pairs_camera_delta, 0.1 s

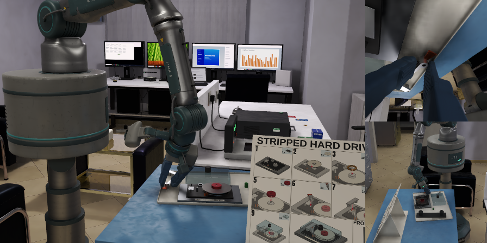R -54 178 1152, -28 75 60, -96 -22 -17, 18. Base. Camera 450, 1 -98 -22

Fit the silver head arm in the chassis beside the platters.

position x=+0 y=+1 z=+0 rotation rx=-0.1 ry=+0.1 rz=-0.4 grip=-9 | base forward=+0 left=+0 turn_left=+0.0
